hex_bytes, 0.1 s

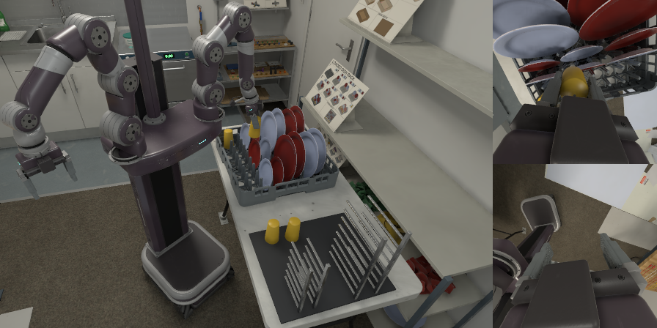R -529 638 645, 0 100 0, -70 -1 -72, 94. L 73 819 1276, 25 97 5, -15 9 -99, 49. Base. Camera 1083, 2 65 76, 100 -3 0

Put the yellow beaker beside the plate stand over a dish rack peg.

8008008008008008000006E07D683D7E08137AD956800800800
